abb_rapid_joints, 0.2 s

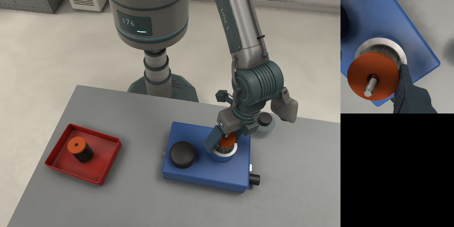R joints -44 62 67 0 51 0, 532 486 150, 0 0 -100, -70 72 0, 72. Torso joints 299. Base. Camera 878 441 790, -48 -20 -85, -35 94 -3
MoveAbsJ [-44.1,61.5,67.0,-0.2,51.0,0.2], vmax, fine, tool0;
g_MoveTo 71.7;
Set_torso [298.8];
Set_base [0.0,0.0,0.0];

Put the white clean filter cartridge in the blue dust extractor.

MoveAbsJ [-44.1,61.4,67.1,-0.2,51.0,0.2], vmax, fine, tool0;
Set_base [-0.1,-0.1,0.0];
